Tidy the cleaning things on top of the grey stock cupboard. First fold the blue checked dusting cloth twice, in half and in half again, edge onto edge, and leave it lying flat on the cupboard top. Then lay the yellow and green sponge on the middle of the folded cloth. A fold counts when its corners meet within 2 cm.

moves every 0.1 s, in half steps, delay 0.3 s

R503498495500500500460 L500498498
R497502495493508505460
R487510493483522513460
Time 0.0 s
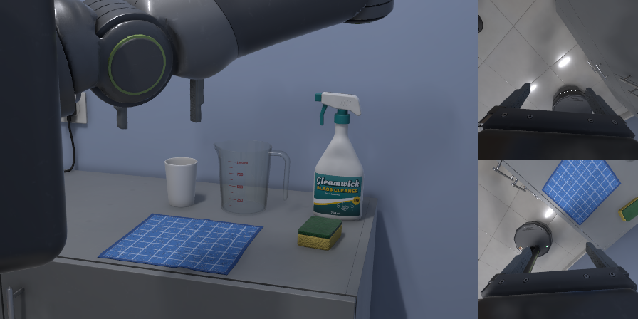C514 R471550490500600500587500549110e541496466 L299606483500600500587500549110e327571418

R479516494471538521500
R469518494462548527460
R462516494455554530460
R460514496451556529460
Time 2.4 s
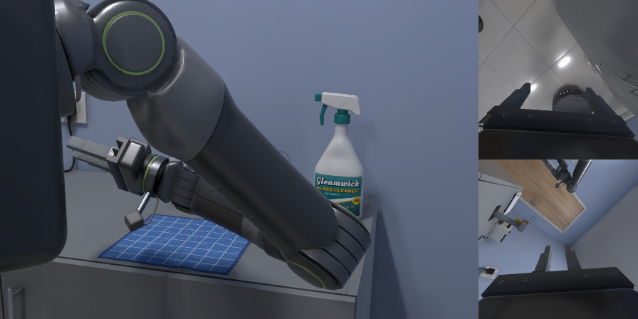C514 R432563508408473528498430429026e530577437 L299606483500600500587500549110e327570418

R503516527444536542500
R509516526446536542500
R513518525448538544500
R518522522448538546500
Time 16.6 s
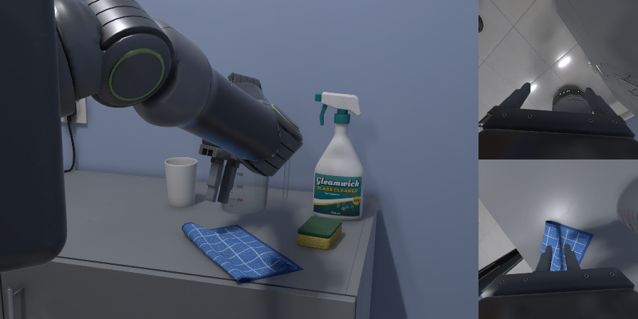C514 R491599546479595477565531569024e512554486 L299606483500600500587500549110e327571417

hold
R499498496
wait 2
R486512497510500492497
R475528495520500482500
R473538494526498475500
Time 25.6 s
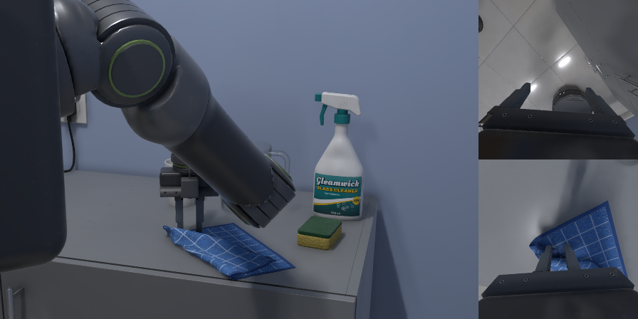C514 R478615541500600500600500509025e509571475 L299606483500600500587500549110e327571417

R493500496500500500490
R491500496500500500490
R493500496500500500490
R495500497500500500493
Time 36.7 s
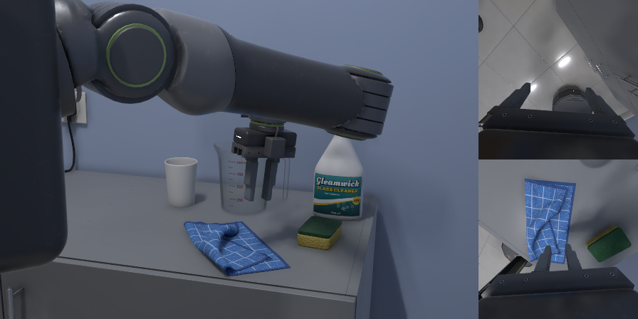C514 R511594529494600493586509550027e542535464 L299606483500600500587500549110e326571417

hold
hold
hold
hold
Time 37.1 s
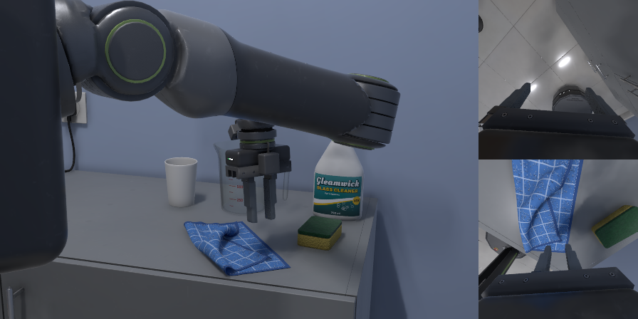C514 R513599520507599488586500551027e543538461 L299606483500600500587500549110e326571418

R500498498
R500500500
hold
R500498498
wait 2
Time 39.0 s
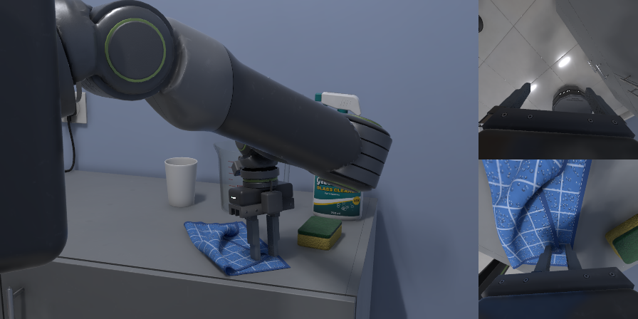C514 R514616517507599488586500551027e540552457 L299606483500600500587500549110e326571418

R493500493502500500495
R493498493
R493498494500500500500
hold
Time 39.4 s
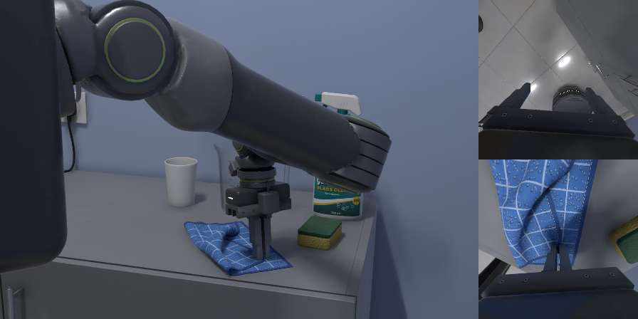C514 R513616517507599488586500551005e540552457 L299606483500600500587500549110e326571418

hold
hold
R501484496498500500500
R501470494495502503500
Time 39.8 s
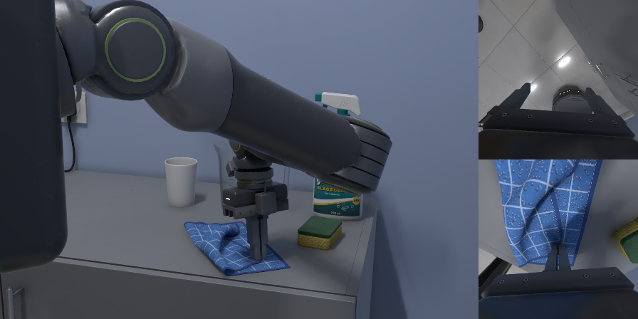C514 R511616516507599488586500551002e540553457 L299606483500600500587500549110e327571418

R504464493493508513500
R506464491489514522500
R508466489487520532500
R511470486486524536500
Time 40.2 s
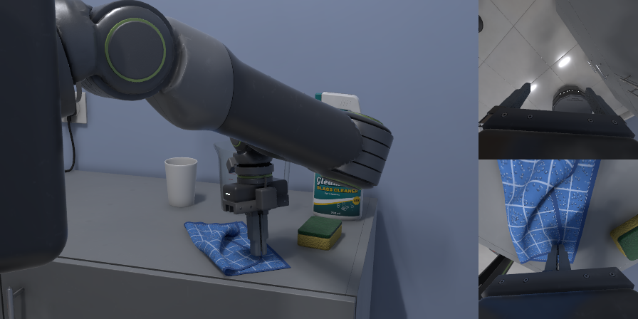C514 R512613516506599486586502550002e540550457 L299606483500600500587500549110e326571418

R516476483486524538500
R520484482486524538500
R522494484487522534500
R519504486490522531500
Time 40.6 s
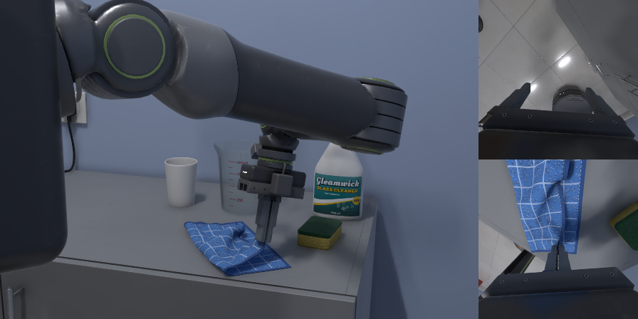C514 R513606514482596478590525537002e545538457 L299606483500600500587500549110e326571418

R517514487494520529500
R517518489497518526500
R512522490498514518500
R507522493502510511500
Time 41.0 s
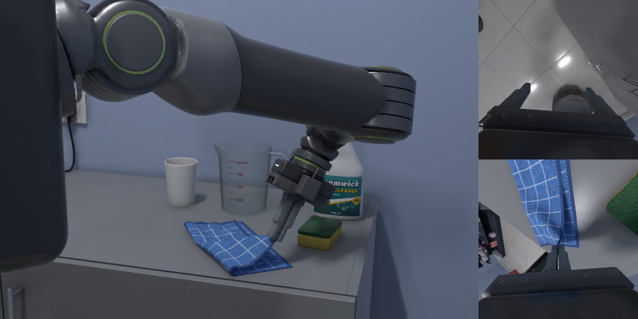C514 R518605511453585475584551517002e547536455 L299606483500600500587500549110e326571418

R503512496
hold
R498498498502500500500
hold
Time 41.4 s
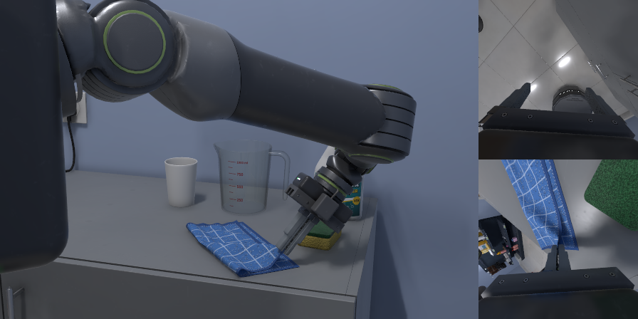C514 R521610510439576480577564508002e546541453 L299606483500600500587500549110e326571418

hold
R503504495
R506508493500500500515
R503504495
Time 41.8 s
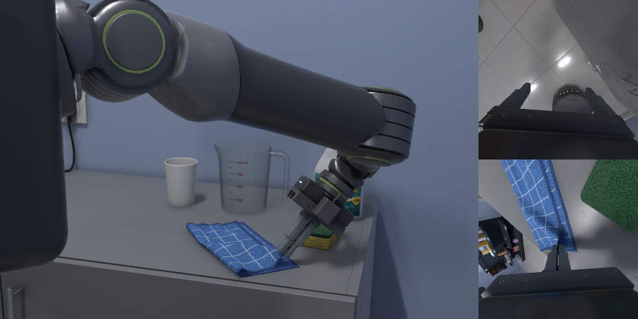C514 R521611510438576481576564508002e546542452 L299606483500600500587500549110e326571418

R501500496
hold
hold
hold
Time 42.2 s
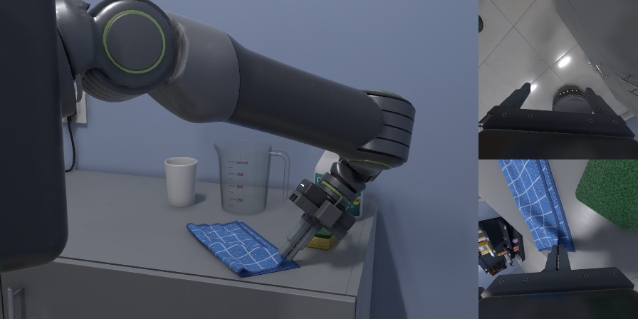C514 R522612510438576481576564508005e546543452 L299606483500600500587500549110e326571418

hold
R510480500496498501500
R521462506494498501508
R520442522496496497500
R511430537502492492500
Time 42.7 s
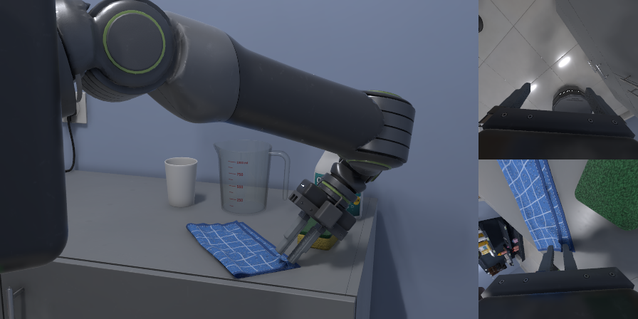C514 R523612510438576480576564508017e546543452 L299606483500600500587500549110e326571418

R489434555510490482500
R467448571519490475500
R453464582526490471500
R446478585531490468500
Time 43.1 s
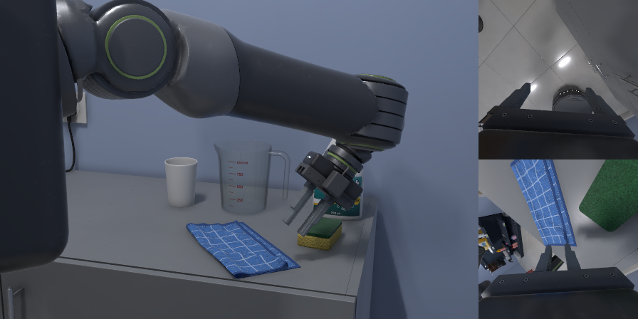C514 R526599517442578477579561511025e545538458 L299606483500600500587500549110e326571418

R444490584534488466500
R444498584536490464500
R445510581534492466500
R450518573530492472500
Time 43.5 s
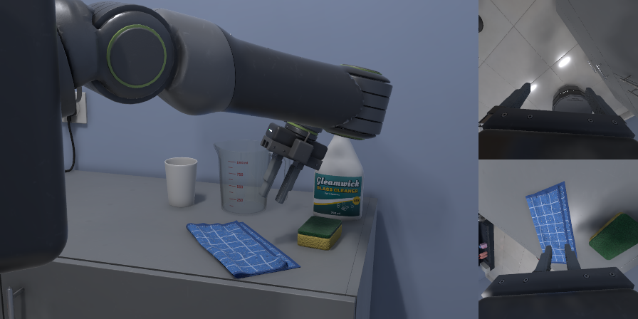C514 R516593535464593491589537528025e541536466 L299606483500600500587500549110e326571418

R462524554525494479500
R477528532520498484500
R492518511512500492500
R498504500
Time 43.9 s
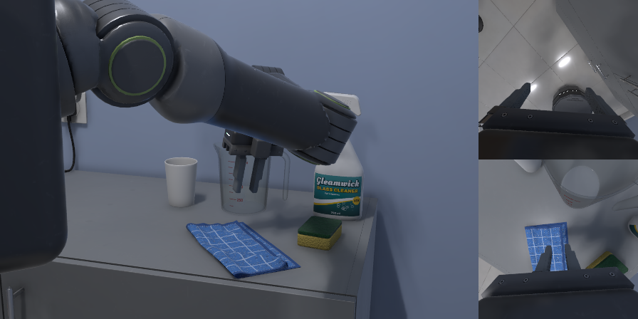C514 R504596553486598512591508540025e530547474 L299606483500600500587500549110e326571417

hold
hold
R508496479496500497497
R517494459493500496500
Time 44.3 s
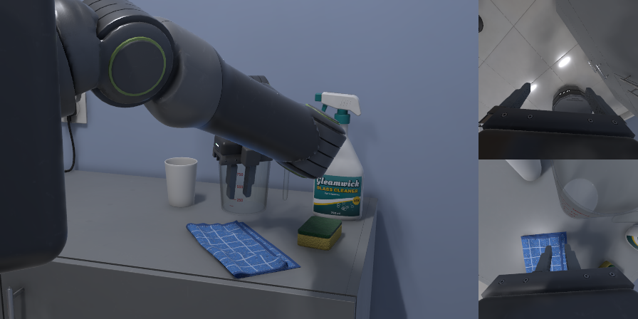C514 R502599556491598519592500540025e527552475 L299606483500600500587500549110e326571417

R527494438485500493500
R534494423478498489500
R538496414472498488500
R541498410468500487500
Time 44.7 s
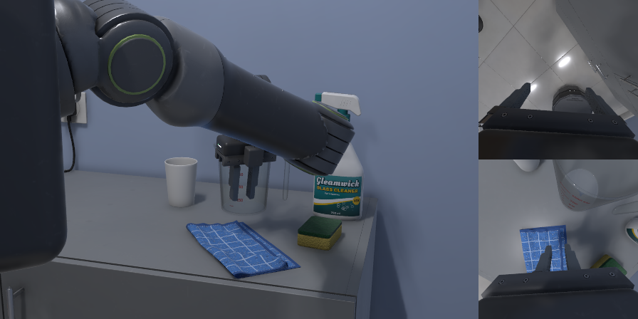C514 R504599551494599515592500540023e530550473 L299606483500600500587500549110e326571417

R538500412468500487500
R535500419474500488500
R530500435481500492500
R520500451489500496500
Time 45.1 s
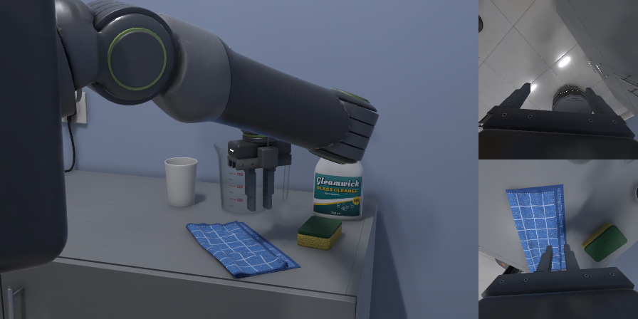C514 R513599532503600494591500541022e537545467 L299606483500600500587500549110e326571417

R512500472495500497500
hold
hold
hold
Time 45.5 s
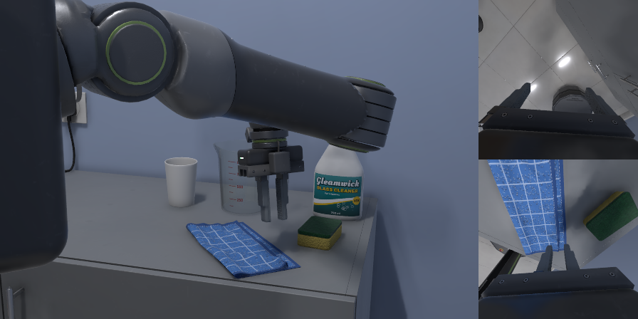C514 R519599520508598482591500541022e542540463 L299606483500600500587500549110e326571418

R499514494
R500532490
R500544488
R502546488500502500500
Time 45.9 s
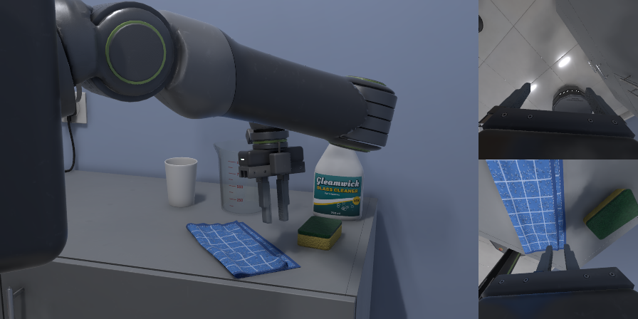C514 R519600520509598481591500541022e542539462 L299606483500600500587500549110e326571418

R502542488
R502534488
R502526490
R500520492500500500495
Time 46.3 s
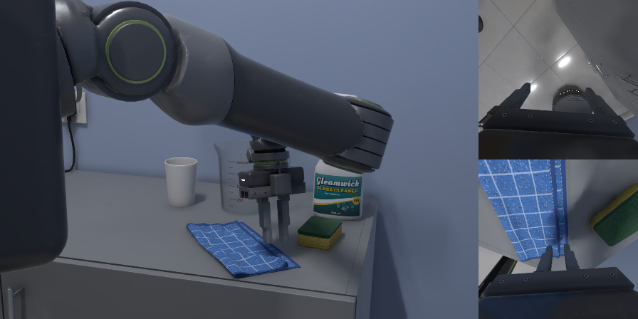C514 R519610518508598481592500540022e541546460 L299606483500600500587500549110e326571418

R497510495
R495500497502500500489
R493500494
R493498494500500500490
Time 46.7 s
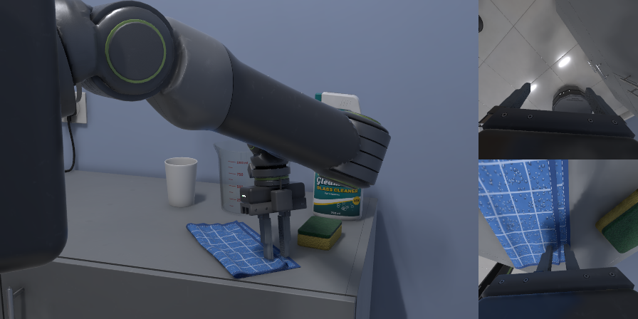C514 R520616517508598480592500540022e539551458 L299606483500600500587500549110e326571418

R495498495500500500493
R495500495500500500494
R493498494500500500494
R493498494500500500494
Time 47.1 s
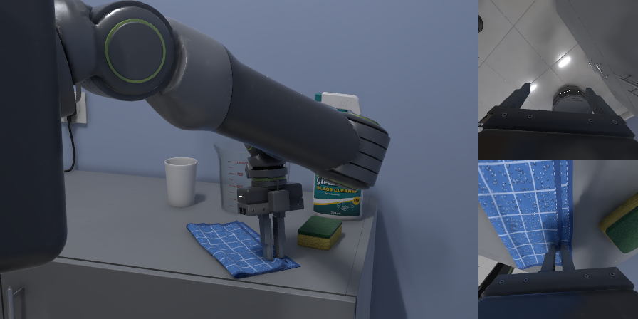C514 R518616516508598481592500540011e539551458 L299606483500600500587500549110e326571418

R497500495500500500495
hold
hold
hold
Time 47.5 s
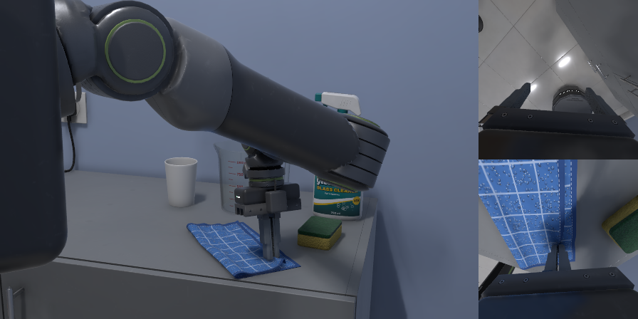C514 R517616516508598481591500540002e539552458 L299606483500600500587500549110e326571418

hold
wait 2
R501486496
R500474498
R502468498
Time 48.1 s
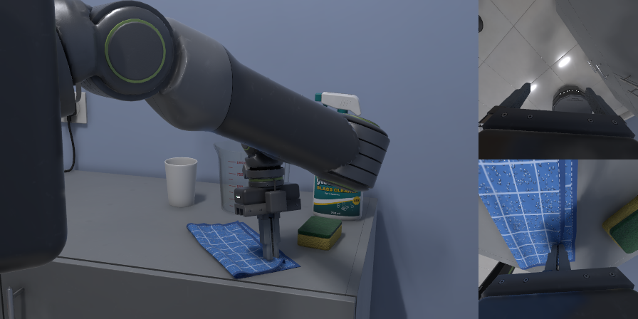C514 R517616516508598481591500540002e539552458 L299606483500600500587500549110e326571418

R504470499
R503482496
R501494496
hold
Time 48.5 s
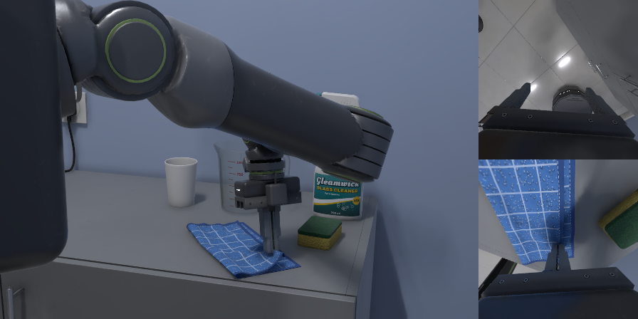C514 R517612516508598481591500540002e541548459 L299606483500600500587500549110e326571418

hold
R502496498501498486500
R506496499501498474500
R506496501500498469500
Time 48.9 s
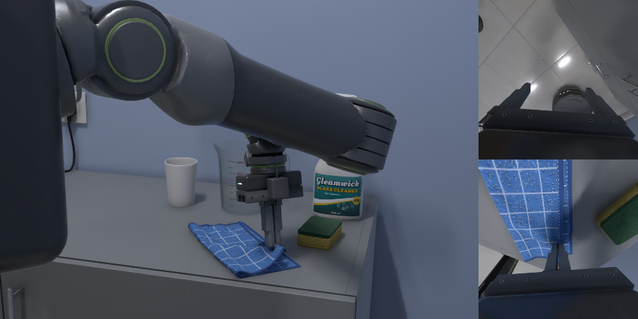C514 R518610516508598481591500540002e541546459 L299606483500600500587500549110e326571418

R506496501500496469500
R506496501500496469500
R506496499500498471500
hold
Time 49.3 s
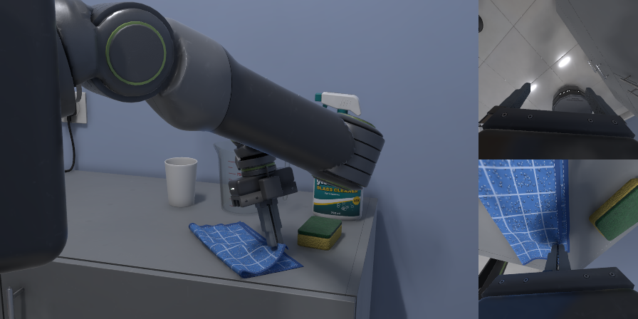C514 R519609517526595481589484542002e538552460 L299606483500600500587500549110e326571418

R500496498501500494500
hold
R501498496
hold
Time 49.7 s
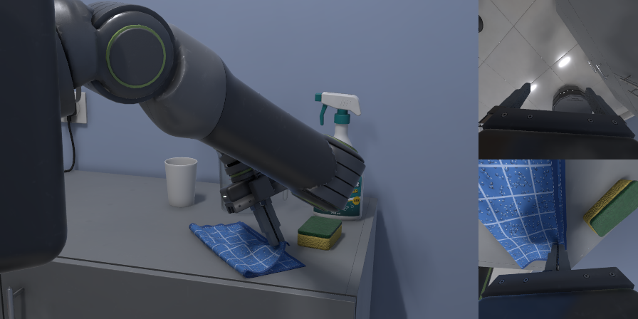C514 R520609517541589481585470543002e532560462 L299606483500600500587500549110e326571418

hold
hold
R502506498501500506500
R503514496503500513500
R503516496507500518500
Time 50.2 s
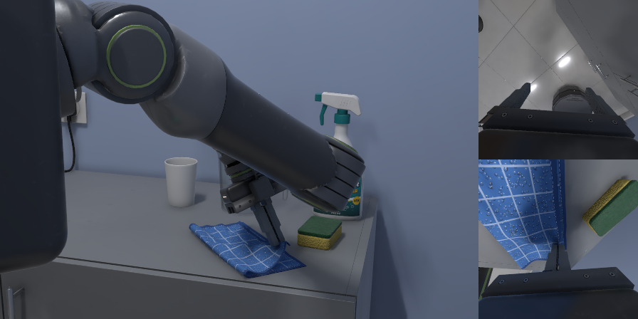C514 R520609517541589482585469543002e532560462 L299606483500600500587500549110e327571418

R503514496506500522500
R501514496504500519500
R500514498505500515510
R504506501
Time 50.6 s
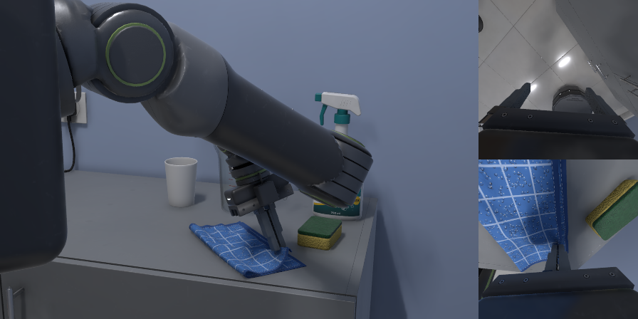C514 R521612517534593484587476543002e535557460 L299606483500600500587500549110e327571418

R510498502502502502520
R510496502
R510496500500500500500
hold
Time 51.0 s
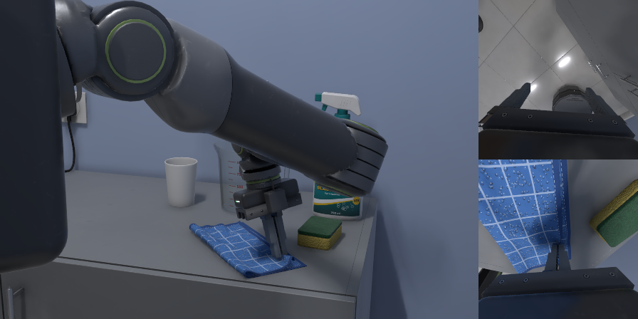C514 R521615517523596486589485542002e538553458 L299606483500600500587500549110e326571418

hold
hold
hold
hold
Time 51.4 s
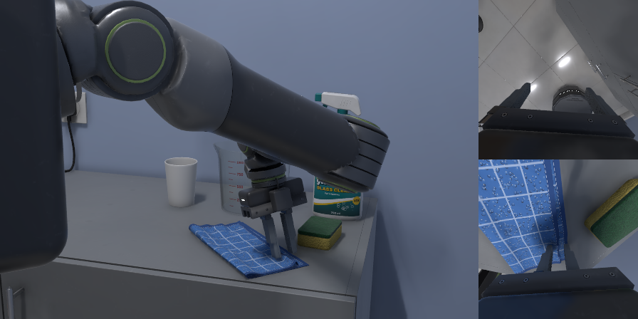C514 R523615518523596486590485541022e539552458 L299606483500600500587500549110e326571418

R497478493502506498500
R492458488507514497513
R489454483518538491500
R486460479527562487500
R486470477531570488500
R486476477535574489500
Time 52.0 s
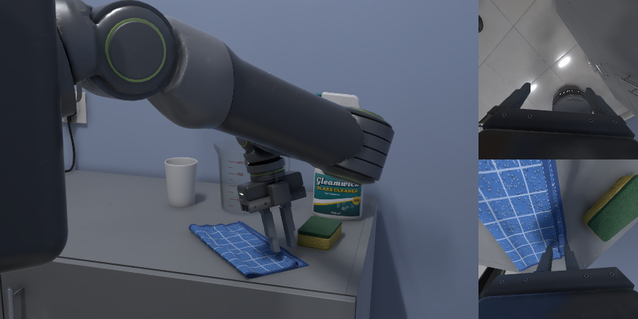C514 R523610517523596487592483536022e541548458 L299606483500600500587500549110e326571418

R485480474537574491500
R485482474538574494500
R485484474538574495500
R483486474537572497500
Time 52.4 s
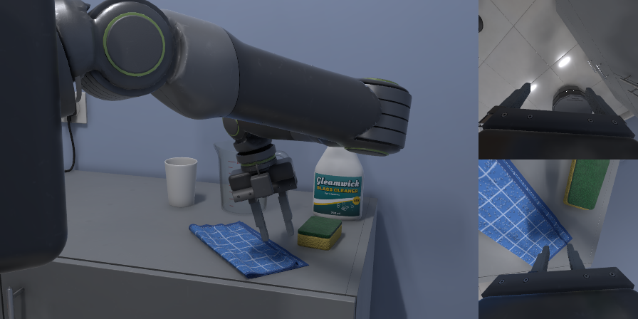C514 R520604513528596497594472482035e546538455 L299606483500600500587500549110e326571418

R481488472541572500500
R482490470541570500500
R481496472534560503500
R484504476526546503500
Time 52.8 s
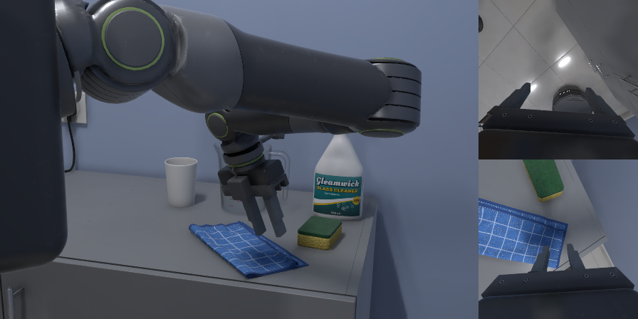C514 R516601508533594508568482429035e549532453 L299606483500600500587500549110e326571418

R493504484516526501500
R497500493
hold
hold
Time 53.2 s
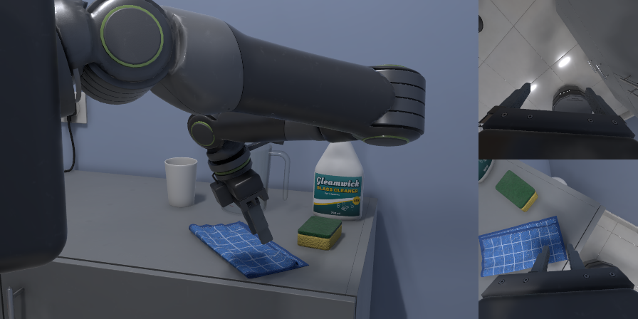C514 R512600502537591516530504405035e549536450 L299606483500600500587500549110e326571418

R510512500500498500500
R522528504500496500500
R527538506500496500500
R525540505500496500500
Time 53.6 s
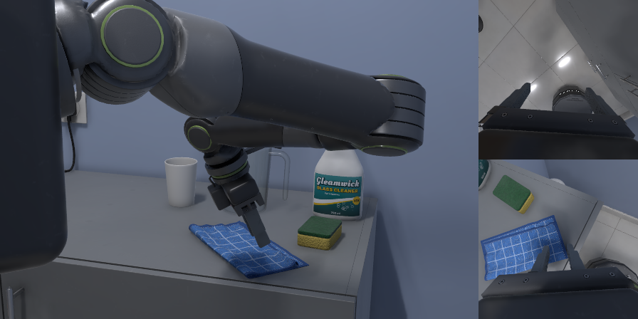C514 R512601502538591517526507404035e549538449 L299606483500600500587500549110e327571418

R519538506
R515532505
R511524504
R508518502500500500491
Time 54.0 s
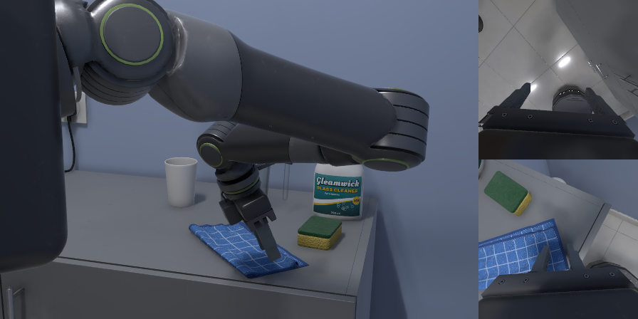C514 R517609504537591518529507405035e549542445 L299606483500600500587500549110e327571418

R503510505
R499502506500500500482
R498500510
R498500510502500500490
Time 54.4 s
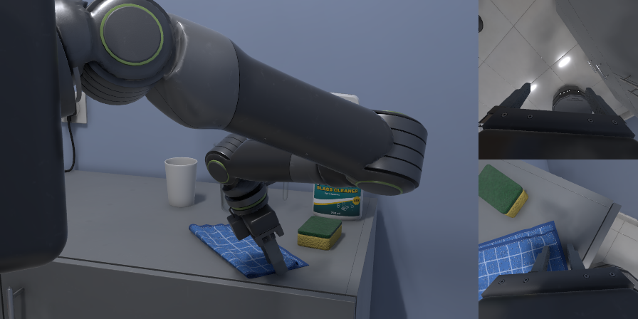C514 R520615505537591518529507405035e548549442 L299606483500600500587500549110e326571418

R498500508502500500492
R497500505500500500493
R497502505
R497502504500500500495
